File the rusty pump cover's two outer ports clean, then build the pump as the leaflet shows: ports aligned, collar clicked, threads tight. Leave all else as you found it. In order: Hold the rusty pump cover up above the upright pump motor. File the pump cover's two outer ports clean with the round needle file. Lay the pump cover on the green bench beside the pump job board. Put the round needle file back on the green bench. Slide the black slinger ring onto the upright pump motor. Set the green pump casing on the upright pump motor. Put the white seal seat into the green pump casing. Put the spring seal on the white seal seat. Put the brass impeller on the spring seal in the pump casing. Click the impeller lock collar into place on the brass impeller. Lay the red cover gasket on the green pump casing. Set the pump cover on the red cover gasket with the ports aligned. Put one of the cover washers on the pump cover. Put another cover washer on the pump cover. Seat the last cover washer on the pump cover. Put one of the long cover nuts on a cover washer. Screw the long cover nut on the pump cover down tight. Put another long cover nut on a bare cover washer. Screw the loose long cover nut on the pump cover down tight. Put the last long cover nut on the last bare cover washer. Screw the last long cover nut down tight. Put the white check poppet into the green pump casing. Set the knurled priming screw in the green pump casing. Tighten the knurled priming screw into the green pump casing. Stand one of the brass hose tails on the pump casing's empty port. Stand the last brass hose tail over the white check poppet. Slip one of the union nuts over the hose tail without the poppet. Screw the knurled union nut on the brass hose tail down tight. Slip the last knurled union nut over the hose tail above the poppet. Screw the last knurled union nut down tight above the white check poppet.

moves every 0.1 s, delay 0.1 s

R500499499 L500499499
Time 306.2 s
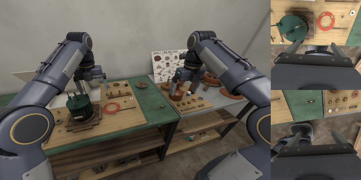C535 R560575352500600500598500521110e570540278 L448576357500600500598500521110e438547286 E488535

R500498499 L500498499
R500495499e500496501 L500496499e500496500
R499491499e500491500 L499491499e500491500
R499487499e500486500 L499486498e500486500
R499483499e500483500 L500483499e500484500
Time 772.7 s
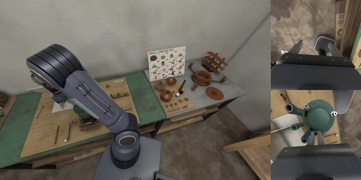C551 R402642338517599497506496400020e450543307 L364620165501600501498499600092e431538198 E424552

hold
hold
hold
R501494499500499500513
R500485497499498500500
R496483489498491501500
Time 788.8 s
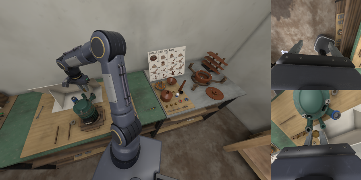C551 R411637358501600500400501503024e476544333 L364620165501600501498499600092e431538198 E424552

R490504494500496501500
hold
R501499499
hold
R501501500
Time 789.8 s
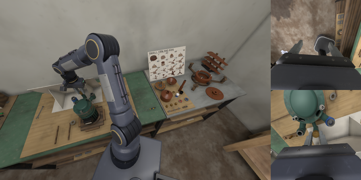C551 R407643359500600500400500497024e472547336 L364620165501600501498499600092e431538198 E424552

R501504500
R501502499
hold
hold
R501500500500500500510
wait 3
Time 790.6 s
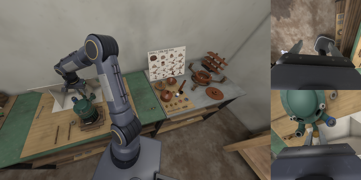C551 R407645359500600500400500497024e472548337 L364620165501600501498499600092e431539198 E424552

hold
hold
R501499498
R501498497
R501498497500490500500
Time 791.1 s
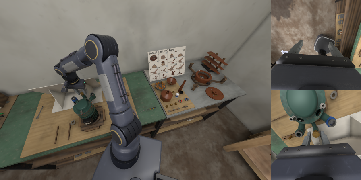C551 R407645359500600500400500497034e472547336 L364620165501600501498499600092e431538198 E424552

R501499498500471500500
R502500500500468500500
R501499500500483500500
R501499499500495500500
hold
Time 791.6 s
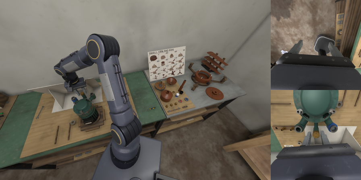C551 R407645358500600500407500463034e473548338 L364620165501600501498499600092e431538198 E424552

R501499499500500500466
hold
hold
hold
hold
hold
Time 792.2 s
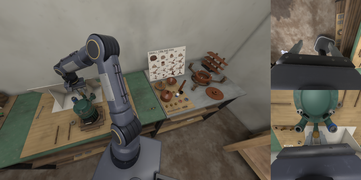C551 R407645358500600500407500463023e473548338 L364620165501600501498499600092e431538198 E424552

R501500500500512500500
R501500500500532500500
R501500500500548500500
R502500500500553500500
R502499500500552500500
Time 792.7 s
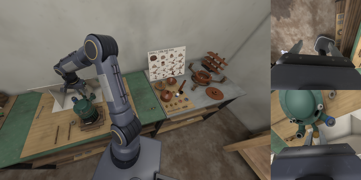C551 R407645358500600500402500522023e471547336 L364620165501600501498499600092e431538198 E424552

R502499500500553500500
R502499500500553500500
R503499499500552500500
R503499499500552500500
R503499499500553500500
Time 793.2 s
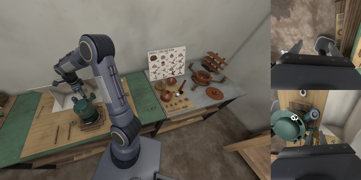C551 R407645358499600500463500593023e469545332 L364620165501600501498499600092e431538198 E424552

R503499499500553499500
R503499499500554499500
R503499498500552499500
R503499498500553500500
R503499498499552500500
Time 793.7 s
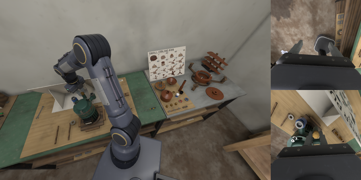C551 R407645359499600501557500582023e467544328 L364620165501600501498499600092e431538198 E424552

R503499497499552499500
R503499497499552499500
R503499497499553500500e495499495
R502499497499554500500
R502499497499554500500
